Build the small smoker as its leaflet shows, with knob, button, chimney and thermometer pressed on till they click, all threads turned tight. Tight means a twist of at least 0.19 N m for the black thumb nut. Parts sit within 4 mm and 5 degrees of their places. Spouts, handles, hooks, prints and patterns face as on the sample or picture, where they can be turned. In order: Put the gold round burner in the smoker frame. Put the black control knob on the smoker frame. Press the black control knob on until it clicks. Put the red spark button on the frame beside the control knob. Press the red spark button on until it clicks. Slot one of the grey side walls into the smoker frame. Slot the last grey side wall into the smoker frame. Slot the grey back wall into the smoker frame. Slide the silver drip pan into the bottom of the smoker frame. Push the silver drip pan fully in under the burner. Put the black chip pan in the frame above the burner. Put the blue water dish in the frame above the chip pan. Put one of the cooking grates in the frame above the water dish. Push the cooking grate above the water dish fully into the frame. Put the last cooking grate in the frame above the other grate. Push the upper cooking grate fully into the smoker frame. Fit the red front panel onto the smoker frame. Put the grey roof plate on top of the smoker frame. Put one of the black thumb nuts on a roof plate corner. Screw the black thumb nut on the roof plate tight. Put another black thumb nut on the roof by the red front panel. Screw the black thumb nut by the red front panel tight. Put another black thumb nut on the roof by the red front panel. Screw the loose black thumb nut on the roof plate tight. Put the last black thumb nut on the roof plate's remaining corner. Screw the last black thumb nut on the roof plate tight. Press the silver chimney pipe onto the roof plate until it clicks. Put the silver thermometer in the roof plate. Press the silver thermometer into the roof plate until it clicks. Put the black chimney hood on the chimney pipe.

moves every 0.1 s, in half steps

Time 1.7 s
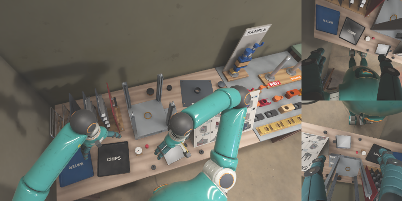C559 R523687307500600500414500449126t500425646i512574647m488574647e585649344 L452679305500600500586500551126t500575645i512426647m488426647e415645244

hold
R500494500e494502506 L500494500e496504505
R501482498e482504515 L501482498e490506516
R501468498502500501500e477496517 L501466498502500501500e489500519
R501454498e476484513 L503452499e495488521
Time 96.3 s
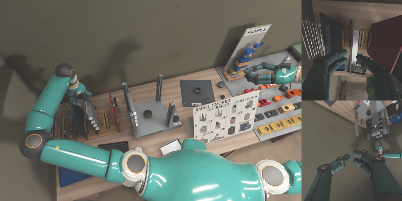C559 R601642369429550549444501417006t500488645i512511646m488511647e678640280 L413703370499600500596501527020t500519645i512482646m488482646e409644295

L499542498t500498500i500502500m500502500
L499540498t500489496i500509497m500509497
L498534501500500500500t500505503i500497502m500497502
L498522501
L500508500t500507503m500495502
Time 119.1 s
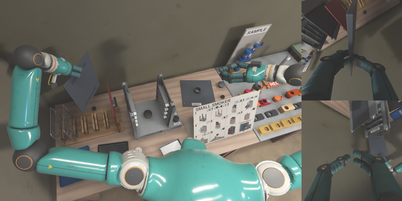C559 R576642371429550549444501417006t500488645i512511646m488511647e673637299 L426644374521584549408500540000t500509644i512493646m488493646e408643286

L575428525502536499500
L578430528502538499500
L581436532501538498500
L586442532501536498500
L588450534504536499500e542452555
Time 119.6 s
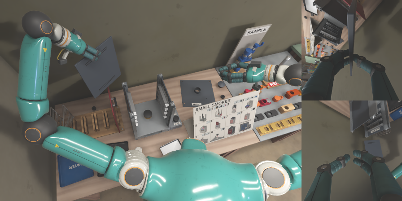C559 R576642371429550549444501417006t500488645i512511646m488511647e673637299 L449627381538583540428500569000t500509644i512492646m488493646e416631303

L591458535504538499500e546456554
L594466539501538498500
L595482544501536498500
L594498547501536498500
L590512548501536498500
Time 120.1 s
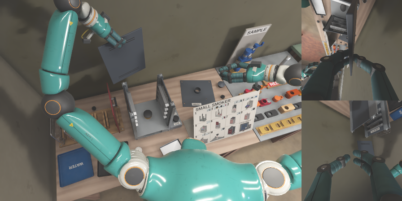C559 R576642371429550549444501417006t500488645i512511646m488511647e673637299 L474622392551582525456500590000t500509644i512493646m488492646e430622319

L582520548501534498500
L561522539501526498500
L538516525502518499500
L518508512502508499500
hold
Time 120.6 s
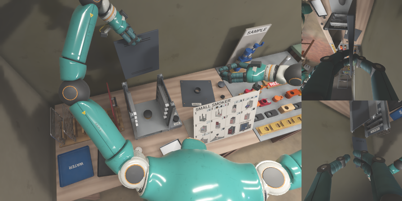C559 R576642371429550549444501417006t500488645i512511646m488511647e673637299 L486627400555582516472500596000t500509644i512492646m488493646e439622331

L500498500
hold
hold
hold
hold
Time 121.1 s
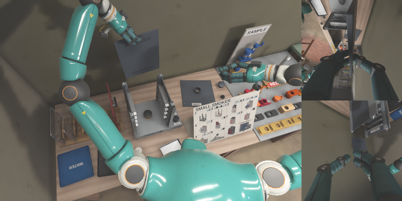C559 R576642371429550549444501417006t500488645i512511646m488511647e673637299 L487627400555582516472500596000t500509644i512492646m488493646e439622331

L500504492500502500500
L501510487500504500500t500470481m500525486
L500514485500504500500
L500512485502504499500
L499512488502504499500
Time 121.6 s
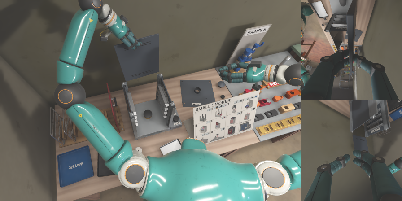C559 R576642371429550549444501417006t500488645i512511646m488511647e673637299 L487630397556582515475499597000t500509644i512493646m488492646e436624329

L499512490500504500500
L500514494
L499512496
L497508497
L495506497
